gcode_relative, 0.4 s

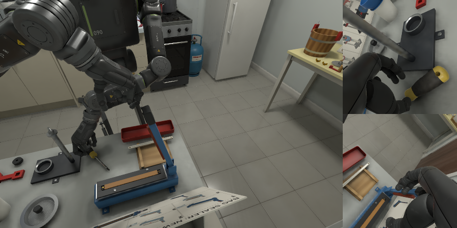R 506 -115 377, -1 -17 -98, 8 98 -17, 52, tips 15 13 124, 23 80 125, 6 81 126, -10 40 66, -22 40 60. L 309 -252 58, 9 3 -100, -33 94 0, 34, tips 15 -24 124, 23 -73 125, 6 -73 125, -10 -40 65, -22 -39 59. Base. Camera 877 -176 659, -63 38 -68, 52 85 -1

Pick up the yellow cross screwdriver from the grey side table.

T1 G91 G1 X0.0 Y0.0 Z0.0 A0.0 B0.0 C0.0 S52.3
T2 G91 G1 X0.2 Y0.1 Z-29.5 A0.0 B0.0 C0.0 S38.4
T2 M100 (thumb) 0.0 1.7 0.6
T2 M100 (index) 1.0 0.7 0.0
T2 M100 (middle) 1.0 0.4 0.5
T2 M100 (ring) 0.8 0.0 0.0
T2 M100 (little) -0.1 0.0 1.3
